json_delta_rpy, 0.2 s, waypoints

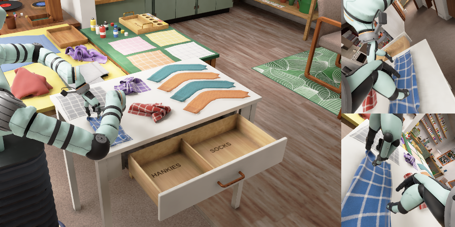R 521 -48 906, 0 0 -100, 54 84 0, 22, tips 13 15 104, 13 63 105, 5 37 63. L 439 35 921, 0 0 -100, -54 84 0, 22, tips 12 -15 104, 13 -64 105, 5 -36 62. Base. Camera -6 -1325 1853, 45 71 -55, 85 -52 2

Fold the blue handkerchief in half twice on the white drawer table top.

{"right": {"position": {"x": -0.7, "y": 13.4, "z": -2.4}, "rotation": {"roll": 0.1, "pitch": 0.0, "yaw": 8.5}, "thumb": {"thumb_x": 0.1, "thumb_y": -0.5, "thumb_z": -0.1}, "index": {"index_x": 0.0, "index_y": 0.1, "index_z": 0.0}, "middle": {"middle_x": -0.1, "middle_y": 0.0, "middle_z": -0.3}}, "left": {"position": {"x": 4.3, "y": -14.3, "z": -5.6}, "rotation": {"roll": -0.1, "pitch": 0.1, "yaw": -6.0}, "grip": 0.27, "thumb": {"thumb_x": 0.1, "thumb_y": 0.2, "thumb_z": 0.0}, "index": {"index_x": 0.0, "index_y": -0.1, "index_z": 0.0}, "middle": {"middle_x": 0.0, "middle_y": 0.0, "middle_z": -0.1}}, "base": {"forward": 0.0, "left": 0.1, "turn_left": 0.0}}
